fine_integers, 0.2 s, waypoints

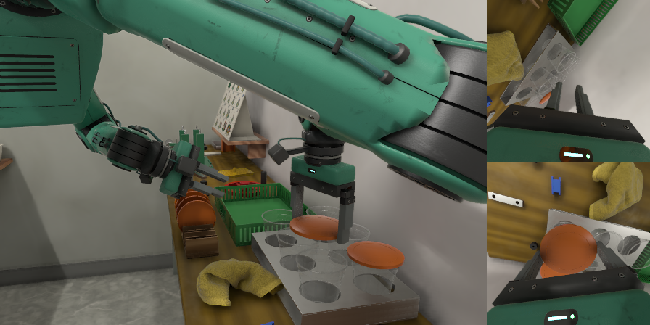R 493 -182 176, 1 1 -100, -11 99 1, 102. L 411 53 200, 87 -19 -45, 49 37 79, 26. Base. Camera 45 -685 452, 49 84 -23, 87 -50 0
49343,-18156,17570,-1661,31249,199,10188,41051,5341,20038,12573,16576,5388,2596,0,0,0

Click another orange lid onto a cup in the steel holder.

49524,-19340,17176,-2165,31211,171,9189,41319,7379,19686,12172,18145,4394,2596,-6,-7,-3
